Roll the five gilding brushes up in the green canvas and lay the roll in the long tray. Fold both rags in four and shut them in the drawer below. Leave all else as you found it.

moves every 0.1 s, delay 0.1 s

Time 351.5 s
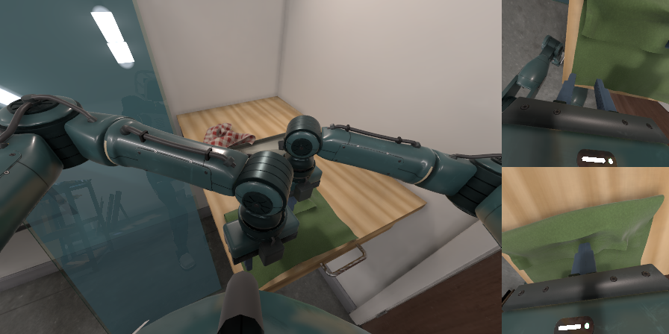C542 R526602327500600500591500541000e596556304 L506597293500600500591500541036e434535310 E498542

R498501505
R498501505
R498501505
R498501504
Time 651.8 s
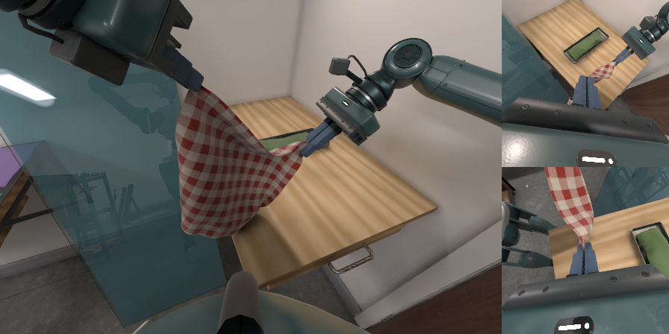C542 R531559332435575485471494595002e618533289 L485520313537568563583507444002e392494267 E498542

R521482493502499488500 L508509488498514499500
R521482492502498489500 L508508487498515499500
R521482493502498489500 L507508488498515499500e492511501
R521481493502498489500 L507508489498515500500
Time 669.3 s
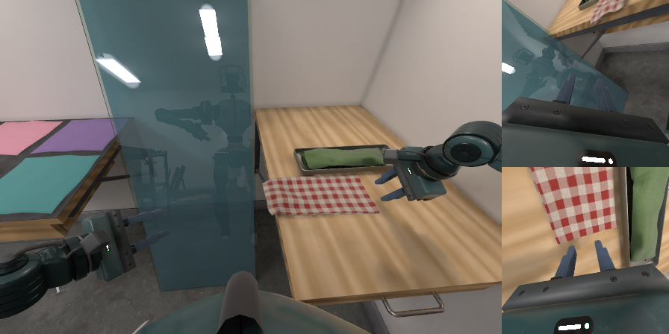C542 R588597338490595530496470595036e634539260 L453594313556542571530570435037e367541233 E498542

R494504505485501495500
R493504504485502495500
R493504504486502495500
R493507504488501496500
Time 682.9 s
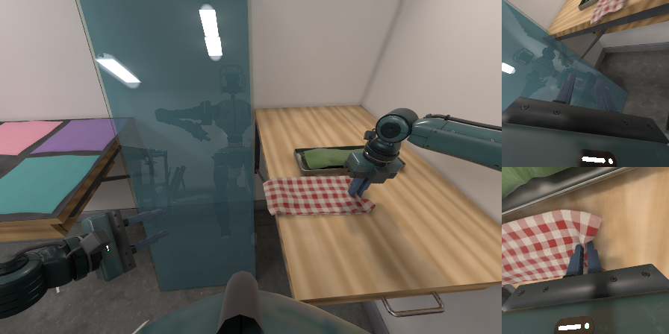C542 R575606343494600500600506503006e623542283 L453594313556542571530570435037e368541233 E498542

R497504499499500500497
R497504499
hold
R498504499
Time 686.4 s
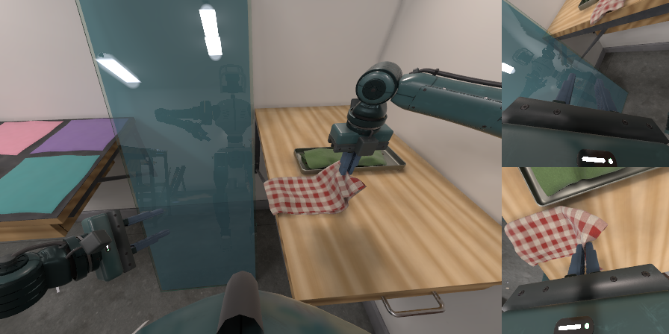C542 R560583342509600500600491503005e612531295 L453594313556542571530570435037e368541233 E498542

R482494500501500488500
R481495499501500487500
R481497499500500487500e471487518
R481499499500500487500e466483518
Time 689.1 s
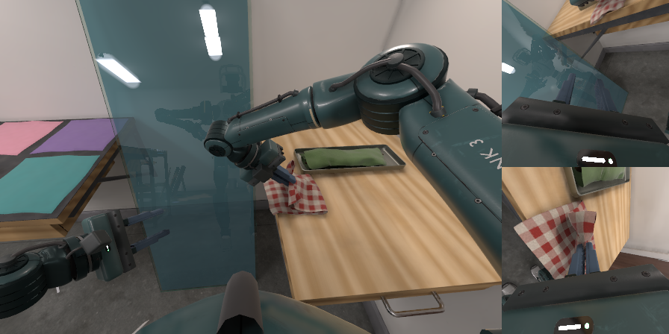C542 R529592341578562503562422502005e546523313 L453595313556542571530570435037e368541233 E498542

R495505500500500495500
R497504500500499496500
R499502500
hold
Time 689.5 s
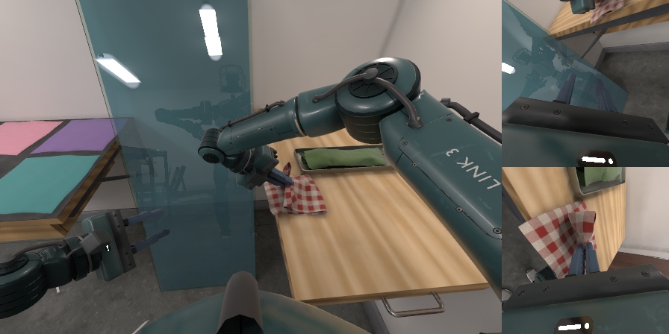C542 R528594341582557503557418503005e542526313 L453595313556542571530570435037e368541233 E498542

hold
R499501500500501500513
R498503500500501500527
R496502500500500500500
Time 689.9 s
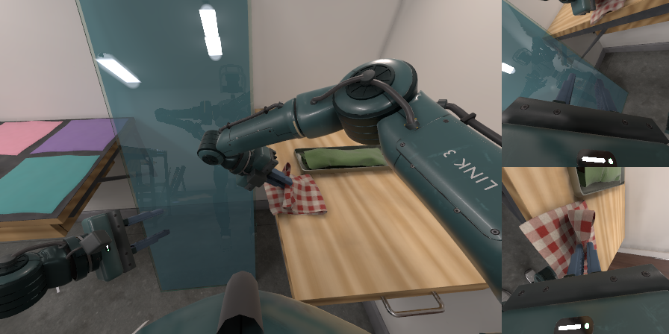C542 R527594341582557503557418502017e542527313 L453595313556542571530570435037e367541233 E498542

R495499500500500500521
R493496499
R492493499500500500505
R490488500
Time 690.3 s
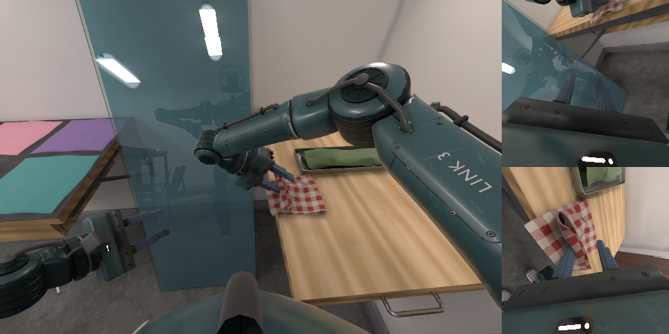C542 R525593340582557502557418502044e540527312 L453595313556542571530570435037e368541233 E498542

R490483500
R490481500
R490482500500500501500
R492486499500500505500e501486497
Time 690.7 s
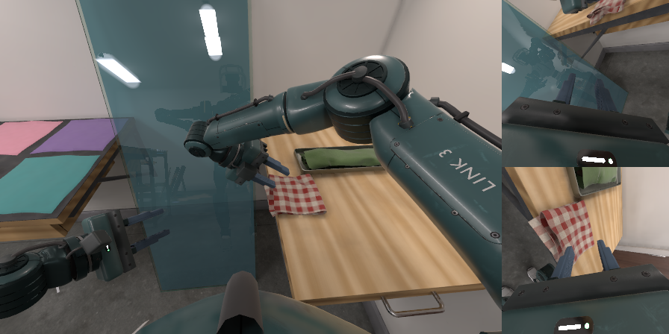C542 R521586340582557503557418502044e537524311 L453595313556542571530570435037e368541233 E498542

R494489499500501509500
R497494500500501507500
hold
hold
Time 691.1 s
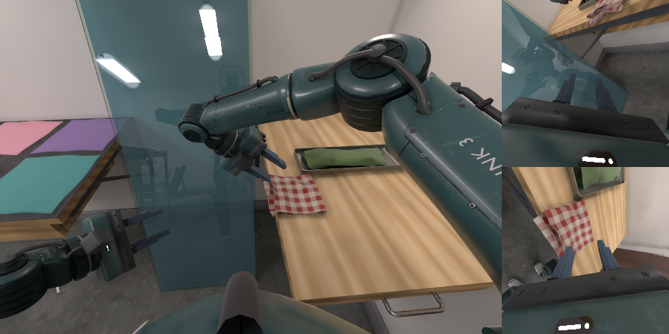C542 R518583340577564502564423502044e540520311 L453594313556542571530570435037e367541233 E498542

R500500500
E502500
E518494
E547483
E582469
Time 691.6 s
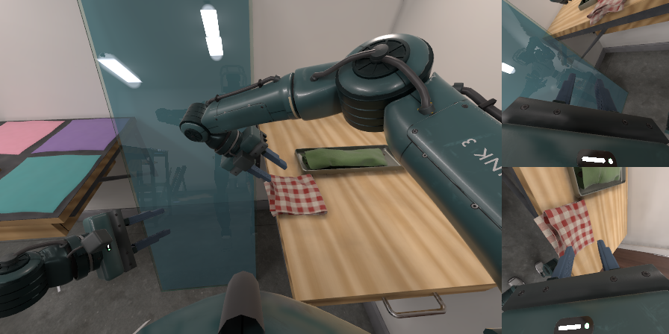C541 R522583339577564499564423500044e542520309 L456595315558542569528570434037e368541238 E500541

E611457
E627451
E627451
E610458
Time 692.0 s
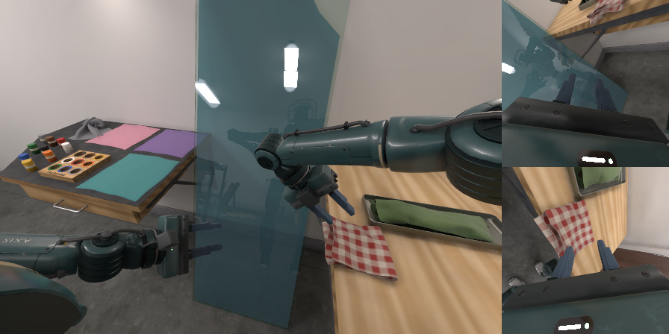C533 R561586323571564471560423476044e568523288 L490598324580542543502570429037e380544285 E521533

E578470
hold
hold
hold
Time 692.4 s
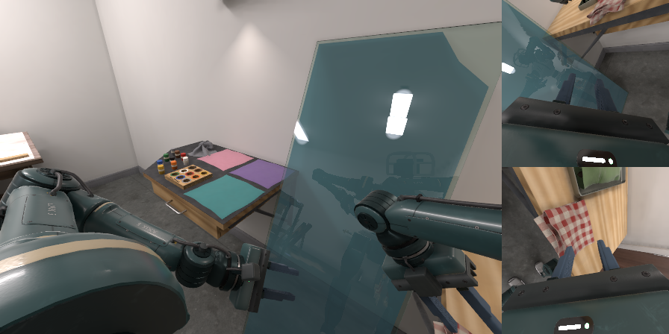C524 R592589293555564446546423455044e586526257 L527601321590542510474570433037e410547326 E544524

hold
hold
hold
hold
R502499498501497502500 L502498504499500501503
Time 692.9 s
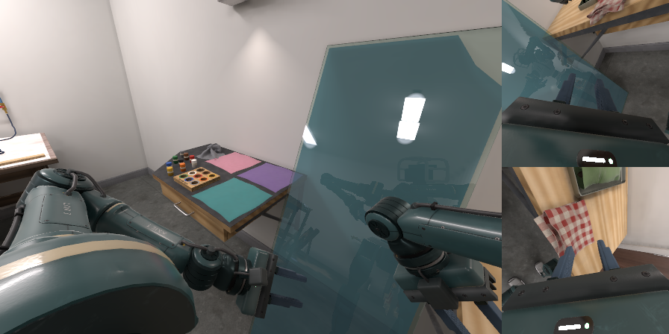C524 R594589291554564445545423454044e587526255 L530601320590542508473570434037e412547328 E545524

R503497495502494505500e509487490 L504495509498499502500
R505495491502492508500e514482484 L507492514497499503500
R506494489502490510497 L509490517496499504500
R507493489503488512500 L511488519496498505500
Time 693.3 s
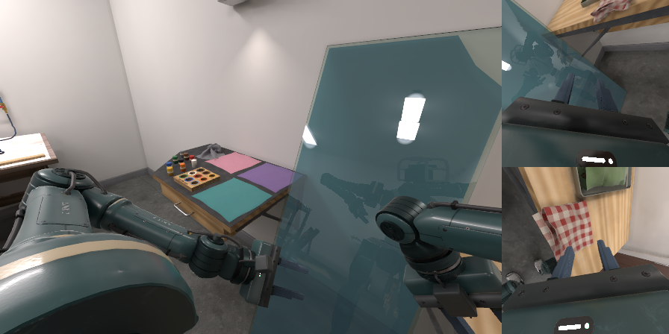C524 R595588288553571453558430458044e592520249 L532598325588546507471566431040e413547329 E545524

R507492489503488512500 L511488519495498505500
R506492488503488512500 L510488519495499505500
R506493488503487512500 L510489520495499505500
R506492488503487512500 L509488518496498505500
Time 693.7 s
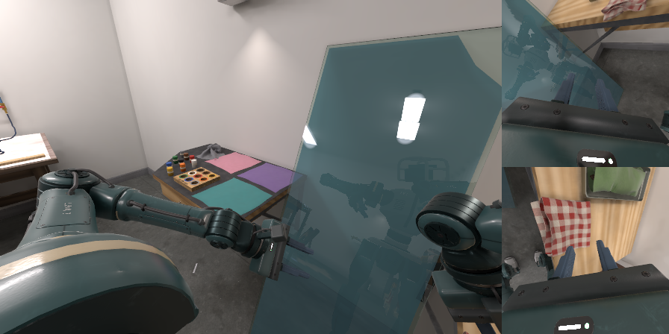C524 R598584283547582466576443468041e602515237 L536593334585553506468559426040e416549332 E545524

R506492488503488512500 L508487516496497506500
R506492488503488511500 L506486513497497507500
R506493488503487511497 L505485511499496508500
R507494487503486509500e514497468 L504484509500495509500
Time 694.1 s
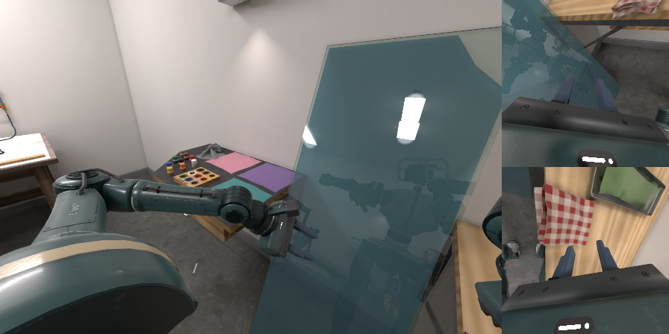C524 R600581278538590478589458481041e610514224 L539587340579561507466553422040e421551335 E545524

R507494486504485507500e513497466 L504483508499495509503
R507495485505485506500e513500464 L504483508499495509500
R507495485505485506496 L504483509500495509500
R508494485505485506500 L503484509500495509500
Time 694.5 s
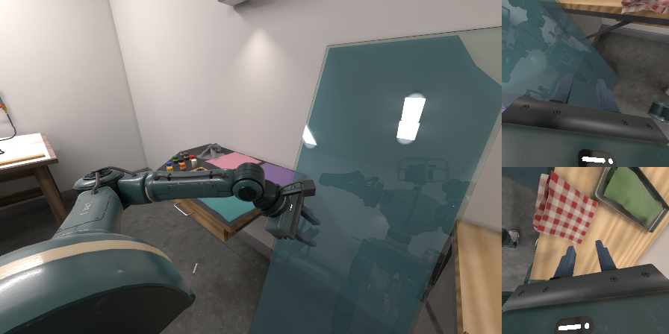C524 R604579272532594492595468499037e616514209 L541580343569571512465547419043e428552340 E545524

R507494486505485506500 L503484509499495509500
R507494485505484507500 L503483509499495510500
R507495485505484507500 L504483508500496510500
R507495485505485506500 L503483508500496509500
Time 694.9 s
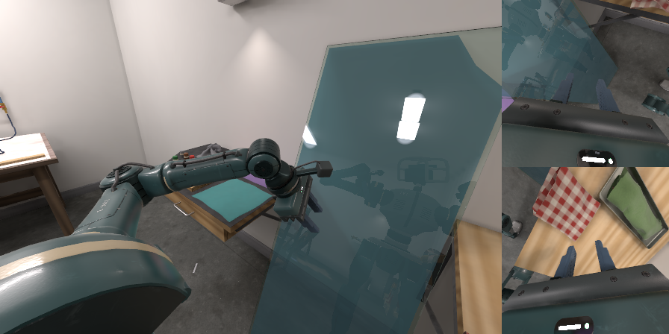C524 R607576266523597506595476519037e620518192 L542573347558580515465542416043e439552344 E545524

R506494485505485506497 L503484508500495509500
R506494485505485506500 L503483509500495509500
R506494485505485506500 L503483508499495509500
R505495487504487505500 L502486507499496507500
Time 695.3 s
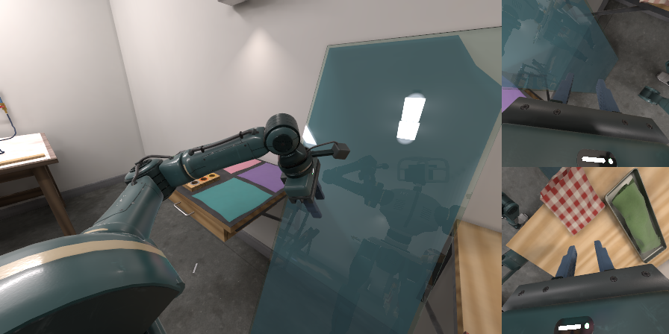C524 R609574260514598516592481535034e620522181 L543567350548586518465537414043e447550347 E545524

R504496491503490504500 L501490505500497506500
R502498495 L501495503
hold
R500500500500500500500
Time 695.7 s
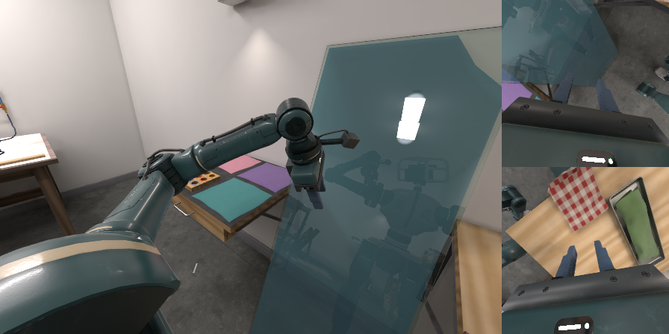C524 R610572257507597521588484545034e620526172 L544563352541589519466534412043e454547348 E545524

hold
L500500500
hold
B500502500
B501504500
B501506500
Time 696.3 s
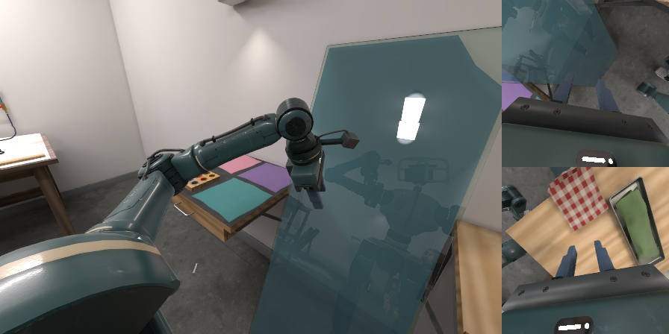C524 R610573257507597522588484545034e619526172 L543563352541589519466534412043e454547349 E545524

B501507500
B501509499
B501510499
B501512499
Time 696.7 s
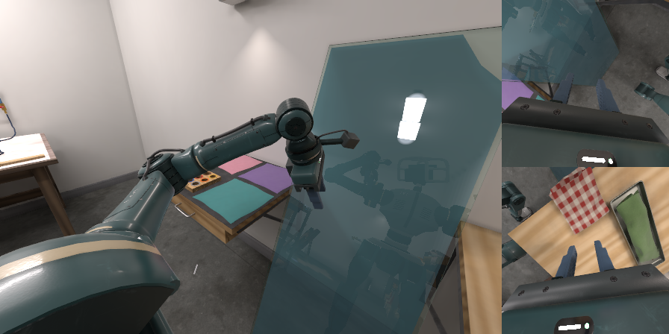C524 R610573257507597521588484545034e619526172 L543563352541589519466534412043e454547349 E545524

B502513500
B502515500
B502516499
B502518499
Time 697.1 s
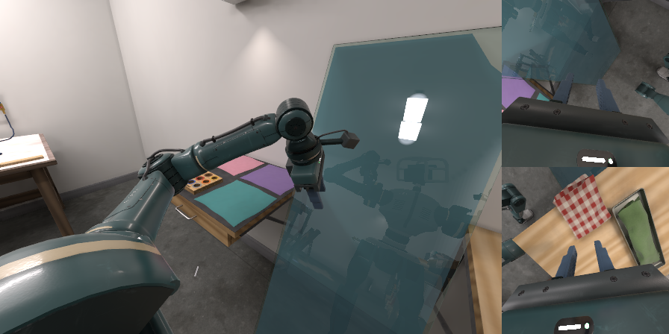C524 R610573257507597521588484545034e619526172 L543563352541589519466534412043e453547349 E545524

B503519499
B503521499
B503522499
B503524499
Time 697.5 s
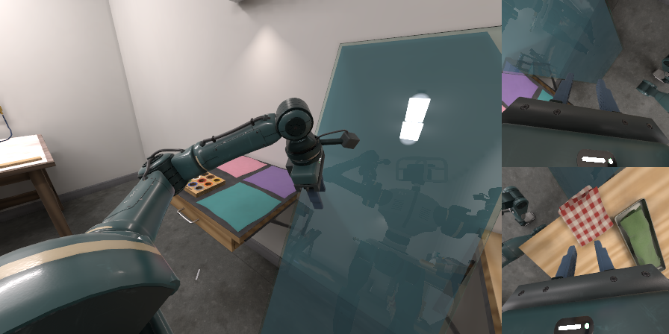C524 R610573257507597521588484545034e619526173 L543563352541589519466534412043e453547349 E545524

B503525499
B504527499
B504528499
B504529499
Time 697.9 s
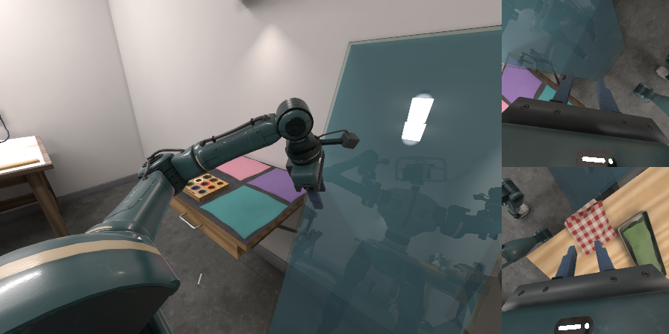C524 R610573257507597521588484545034e619526173 L543563352541589519466534412043e453547350 E545524

B504529498
B504531498
B504532498
B504534499
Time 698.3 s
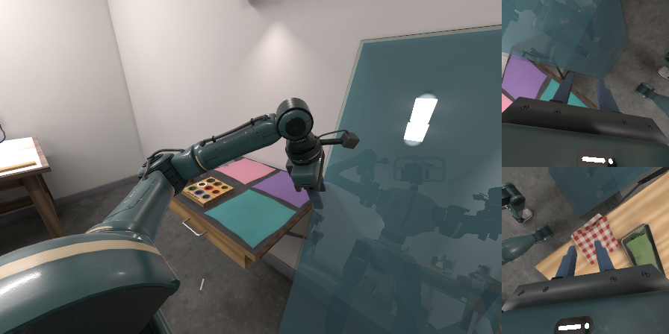C524 R610573257507597521588484545034e618526173 L543563352541589519466534412043e453547350 E545524

B505534499
B505535499
B505536498
B505538498
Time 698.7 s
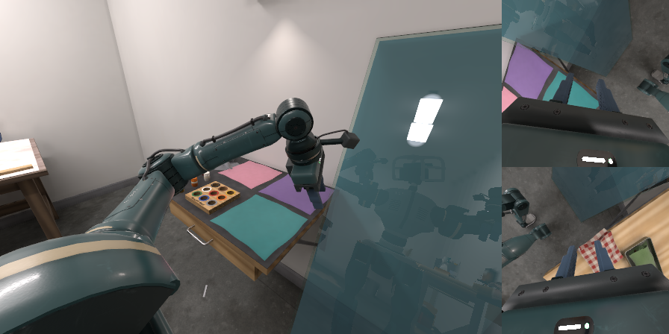C524 R610573257507597521588484545034e618526173 L543563352541589519466534412043e453547350 E545524

B505538498
B505538498
B505539498
B505540498
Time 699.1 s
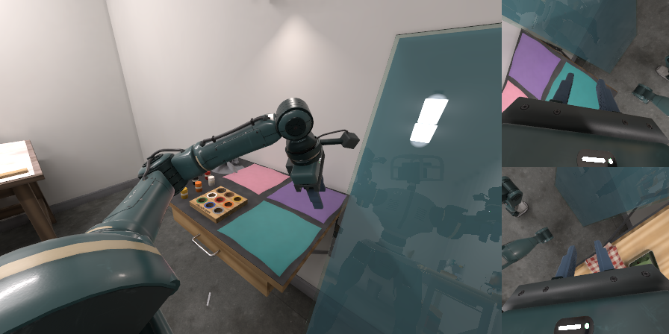C524 R610573257507597521588484545034e618526173 L543563352541589519466534412043e453547350 E545524

B505541499
B506541499
B506541498
B506541498
